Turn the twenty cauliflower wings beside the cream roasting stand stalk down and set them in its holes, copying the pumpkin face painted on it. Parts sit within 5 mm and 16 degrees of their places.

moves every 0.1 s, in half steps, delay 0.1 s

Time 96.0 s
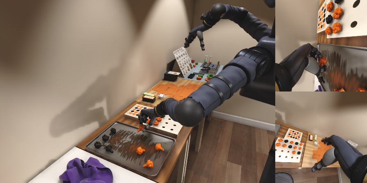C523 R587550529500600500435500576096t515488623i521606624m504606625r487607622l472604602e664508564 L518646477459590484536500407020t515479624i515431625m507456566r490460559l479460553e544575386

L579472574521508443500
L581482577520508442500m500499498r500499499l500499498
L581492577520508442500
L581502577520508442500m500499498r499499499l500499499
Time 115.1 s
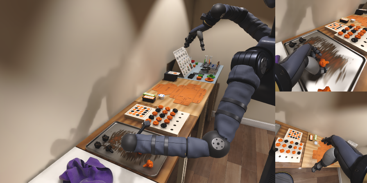C523 R587550529500600500435500576096t515488623i521606624m504606625r487607622l472604602e664508564 L507658439547581535560500420030t515484624i515422625m506456574r490460566l478461559e574611387

L501530502t500496500i500504500
L501520502t500488500i500512500
L500510500t500488500i500512500
Lt500499500i500502500
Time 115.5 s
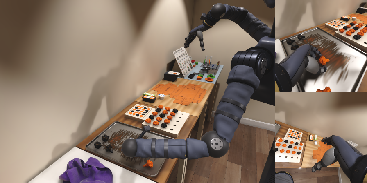C523 R587550529500600500435500576096t515488623i521606624m504606625r487607622l472604602e664508564 L507662439547581535561500420021t515478625i515429626m506456574r490460566l478461559e574612388

Lt500496499i501504499m500500499r500500499l501500499
Lt500493498i501507498m500500497r500500497l501500497
hold
L501496502t500491498i500509498m500500497r500500497
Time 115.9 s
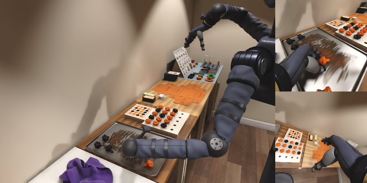C523 R587550529500600500435500576096t515488623i521606624m504606625r487607622l472604602e664508564 L507663439547581535560500420020t515478624i515429625m507456571r490460563l479461557e574612388

L509476509m500500497r500500497l501499497
L517454520498500501500m500500497
L538444544494502509500m500500497r500500497
L558442569488504518500t501492499m500500497r500499497l500500498
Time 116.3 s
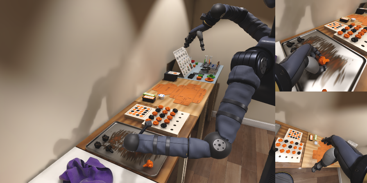C523 R587550529500600500435500576096t515488623i521606624m504606625r487607622l472604602e664508564 L513653445543584532560500420019t515477624i515430625m507456568r490460560l479460554e578612385

L578448590481508525500
L587456603477510533500m500500497r500499497l500499498
L592466609475510537500e525514504
L593472611476510539500e513522525
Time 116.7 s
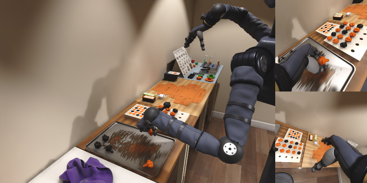C523 R587550529500600500435500576096t515488623i521606624m504606625r487607622l472604602e664508564 L528646464525596515555499416019t515477624i514430625m507456565r490459557l479460552e585614383

L593480611479510539500i502508499m500499498r500499499l500499499e504528544
L594486610479510539500e501536563
L593490608477510541500e502544587
L592494609477510541500e509546606
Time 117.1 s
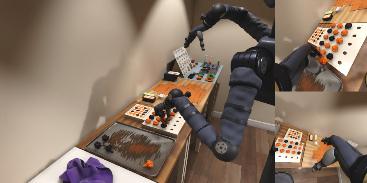C523 R587550529500600500435500576096t515488623i521606624m504606625r487607622l472604602e664508564 L550643490493600496548500412019t515477624i516430625m507455563r490458556l478459551e586622396

L592498609480510541500r499499499e519544617
L593504608480510541500
L595510607482510540500
L594514605485510538500e513510613
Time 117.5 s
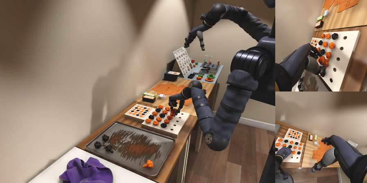C523 R587550529500600500435500576096t515488623i521606624m504606625r487607622l472604602e664508564 L566644510467593484542500409019t515477624i516430626m507455563r489457556l478458551e591630422

L582520592490508527500e508500595
L563524573495504513500e521498575
L546526551498502504500
L529526534
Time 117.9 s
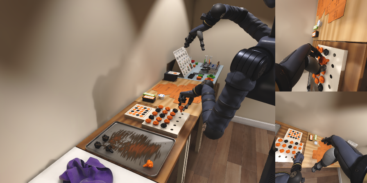C523 R587550529500600500435500576096t515488623i521606624m504606625r487607622l472604602e664508564 L580648526454587480539500408019t515477624i516430626m507455563r489457556l478458551e595630439

L514522517
L506514505
hold
hold
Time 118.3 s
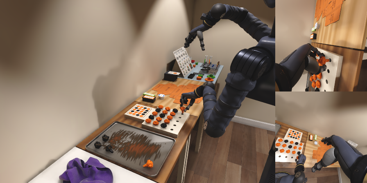C523 R587550529500600500435500576096t515488623i521606624m504606625r487607622l472604602e664508564 L582651529454587480539500408019t515477624i516430626m507455563r489457556l478458551e597630440

hold
L499508498
L499516498
L499520498
L500518500
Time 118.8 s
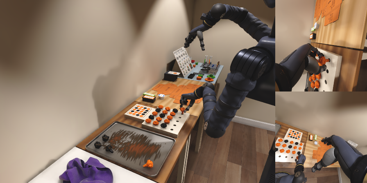C523 R587550529500600500435500576096t515488623i521606624m504606625r487607622l472604602e664508564 L582654529454587480539500408019t515477624i516430626m507455563r489457556l478458551e597630439

L500516500
L500514500t501494499i500506499
L500510500501498502500t500498500i500502500
L500508500t500501500i500499500
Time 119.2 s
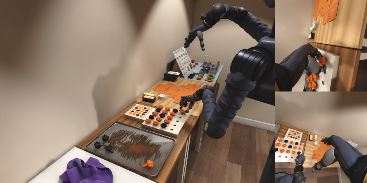C523 R587550529500600500435500576096t515488623i521606624m504606625r487607622l472604602e664508564 L582657529454587480539500408019t515477624i515430626m507455563r489457556l478458551e597630438

L502504499500500500500t500502500i501498500
Lt500503500i500497500
L500500500t500504500i500496500
Lt500506500i500494500m500501505r500500503l500500503
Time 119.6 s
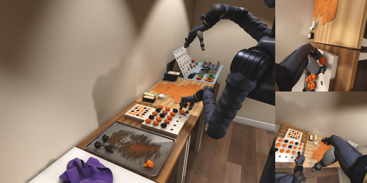C523 R587550529500600500435500576096t515488623i521606624m504606625r487607622l472604602e664508564 L582658529454587480540500408025t515480624i516427626m507455563r489457556l478458551e597630438

Lt500504500i500495500m500501506r500501504l500501503
Lm500500507r500502507l501502506
Lm500500506r500501504
L498488497i499500500m500500505r500499504l500500503
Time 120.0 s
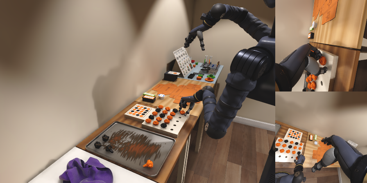C523 R587550529500600500435500576096t515488623i521606624m504606625r487607622l472604602e664508564 L582658529454587480540500408030t515484624i516422626m507456569r490459561l478460556e597630438

L491466494r500500502l500500502
L476446483500498500500m500500502r500500502l500500502
L450436464502494499500
L423438447502480496500r500501501e463494479
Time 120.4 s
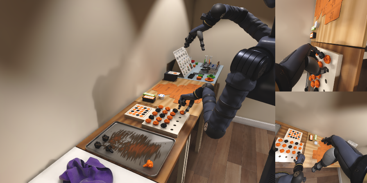C523 R588550529500600500435500576096t515488623i521606624m504606625r487607622l472604602e664508564 L578650526454587480541501409030t515485624i515422626m507456574r490459564l478460559e594630437

L404448433504456492500r500501501e473494490
L392460427506436491500e486496500
L388472425508426490500e492498506
L387478423509422491500r500500501e489496508
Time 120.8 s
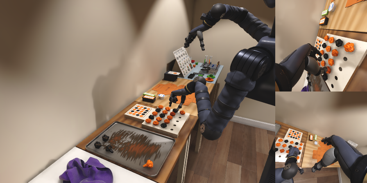C523 R587550529500600500435500576096t515488623i521606624m504606625r487607622l472604602e664508564 L554639509472591469575501434030t515485624i515422626m507456574r490460565l478460559e590629435

L386484421510422493500e484494512
L384492418511422495500e479492512
L382496416512422496500e475492513
L384500418514422500500e472488515
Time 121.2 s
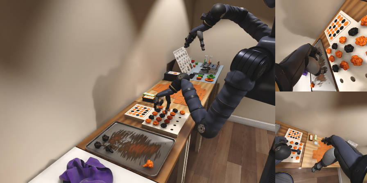C523 R587550529500600500435500576096t515488623i521606624m504606625r487607622l472604602e664508564 L534636493493594467598500478030t515485624i515422626m507456574r490460566l478460559e585627438

L385504417513422501500e465486517
L387508416512422504500e459482519
L387512416512422506500
L387516416512424506500
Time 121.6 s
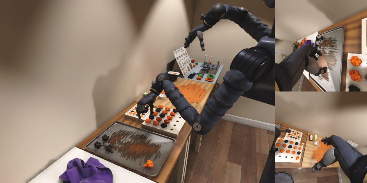C523 R587550529500600500435500576096t515488623i521606624m504606625r487607622l472604602e664508564 L507638474510597480591500542030t515485624i515422626m507456574r490460566l478460559e577623442

L388520415510424508500
L390524416509434509500
L392532420504454509500
L399538427502474506500
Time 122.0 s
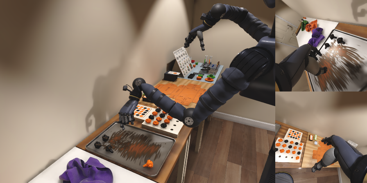C523 R587550529500600500435500576096t515488623i521606624m504606625r487607622l472604602e664508564 L486642458512599491565499576030t515485624i515422626m507456574r490460566l478460559e564615445

L415542438
L435542453
L459540470
L478534483
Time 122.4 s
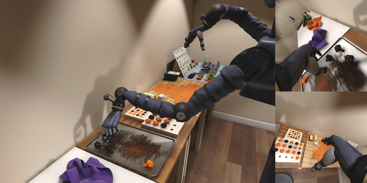C523 R587550529500600500435500576096t515488623i521606624m504606625r487607622l472604602e664508564 L469651445512599493559499581030t515485624i515422626m507456574r490460566l478460559e555608442

L491524494
L496512498
hold
hold
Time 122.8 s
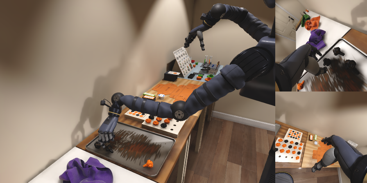C523 R587550529500600500435500576096t515488623i521606624m504606625r487607622l472604602e664508564 L468654445511599492559500581030t515485624i515422626m507456574r490460566l478460559e554607442

hold
L501516502
L501532502500502500500
L500536500
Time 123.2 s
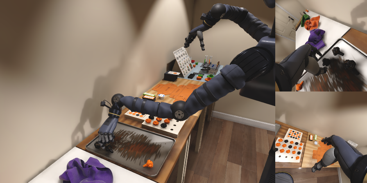C523 R587550529500600500435500576096t515488623i521606624m504606625r487607622l472604602e664508564 L468658445511599492560500580030t515485624i515422626m507456574r490460566l478460559e554608442

L500530500t500496500i500505500
L500518500t500488500i500513500
L502508499t500488500
L500502500t500490500i500507500
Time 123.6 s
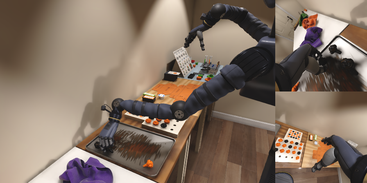C523 R587550529500600500435500576096t515488623i521606624m504606625r487607622l472604602e664508564 L468662445511599492560500580021t515478625i514429626m507456574r490460566l478460559e554608442

Lt500498499i501505498r500500499
Lt501494498i502510497m500500498r500500497l501500498
Lt501493498i502511497m500500497
L503496500t501490498i501510498r500500497l501499497
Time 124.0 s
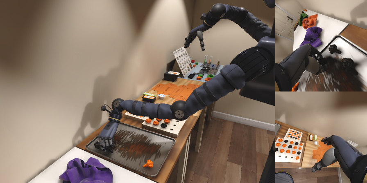C523 R587550529500600500435500576096t515488623i521606624m504606625r487607622l472604602e664508564 L467662445511599492560500580020t515479624i515431625m507456572r490460564l479460557e554607442

L511478505m500500497r500500497
L522458514m500500497l501500498
L547446533505504507500m500500497r500500497l500500498
L576446549509506513500e572558488
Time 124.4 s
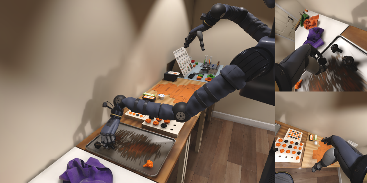C523 R587550529500600500435500576096t515488623i521606624m504606625r487607622l472604602e664508564 L475654450507600494561500579020t515478624i515431625m507456568r490460561l479460555e559612442

L598454558517510520500m500500497r500499497l500500498
L608462563523512525500
L614472564527512528500m500500497r500499497l500499498e611558466
L615478566528512529500e592544433
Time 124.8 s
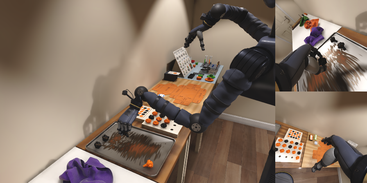C523 R588550529500600500435500576096t515488623i521606624m504606625r487607622l472604602e664508564 L497646464488599511568500574020t515478624i515431625m507456565r490459558l478459553e581626438

L616484570530514528500m500500497r500499498l500499498e570528409
L616490570530516528500e559516407
L618494571531516527500e556508416
L620498572533514526500m500499499r500498499e555504429
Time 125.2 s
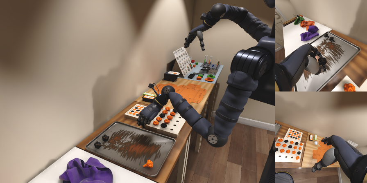C523 R587550529500600500435500576096t515488623i521606624m504606625r487607622l472604602e664508564 L518643478471591531574501567020t515478624i515431625m507456563r490458556l478458551e595630419

L618502574534514525500e553500440
L617504572534516525500e548498449
L616506570534516525500e540496460
L616510570535514522500e530494469
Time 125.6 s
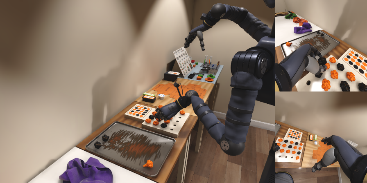C523 R588550529500600500435500576096t515488623i521606624m504606625r487607622l472604602e664508564 L542643494460573555581500559020t515478624i515431625m507455562r490457556l478458551e606630409

L613516570534514520500e521496485
L610520569530512518500e514500502
L599524565521510512500e506506523
L582524554511506505500e515508536
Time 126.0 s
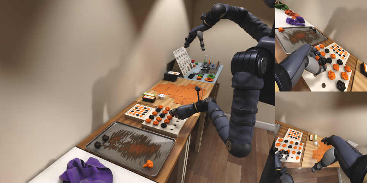C523 R587550529500600500435500576096t515488623i521606624m504606625r487607622l472604602e664508564 L568647511457554572586500551020t515478624i515431625m507455562r490457556l478458551e609630409

L559526539504502502500e523506533
L537524525
L521520512
L508514504
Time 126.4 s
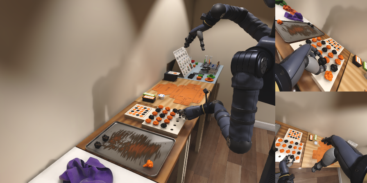C523 R588550529500600500435500576096t515488623i521606624m504606625r487607622l472604602e664508564 L575651516456553573586500551020t515478624i515431625m507455562r490457556l478458551e613631415

hold
hold
hold
L500508500499500498500
L500518500
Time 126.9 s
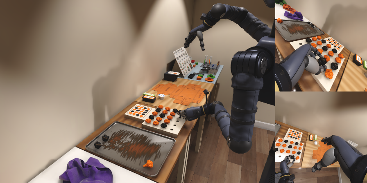C523 R587550529500600500435500576096t515488623i521606624m504606625r487607622l472604602e664508564 L575652516457553573586500551020t515478624i515431625m507455562r490457556l478458551e614631415

L498522501
L498520501
L500516500
L502514499t500493499i501507499
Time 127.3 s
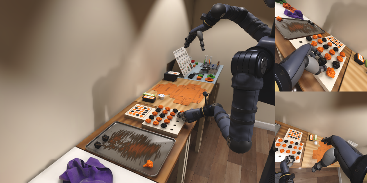C523 R587550529500600500435500576096t515488623i521606624m504606625r487607622l472604602e664508564 L575657516457553573586500551020t515478624i515431625m507455562r490457556l478458551e614631415

L502510499t500498500i500502500
L500506500t500501500i500499500
L500504500t500502500i500498500
Lt500503500i500497500
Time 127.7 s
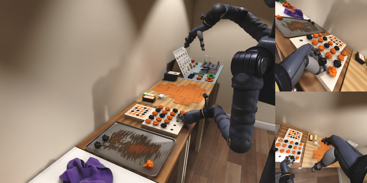C523 R587550529500600500435500576096t515488623i521606624m504606625r487607622l472604602e664508564 L575658516457553573586500551022t515480625i514430626m507455562r490457556l478458551e614631415

Lt500504500i500496500
Lt500505500i500493500m500501505r500502505l500501504
Lt500503500m500502507l500502504
Lm500502508r500503509l501502508
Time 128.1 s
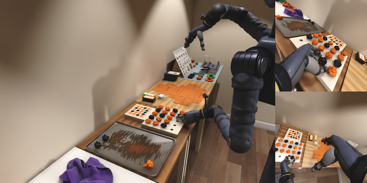C523 R588550529500600500435500576096t515488623i521606624m504606625r487607622l472604602e664508564 L576658516457553573586500551030t515484624i514423626m507456566r490458559l478460554e614631415

Lm499500506r499501508
Lm499499505r499500508l501500507
Lr500500507l501500506
Lm500500502r500500505
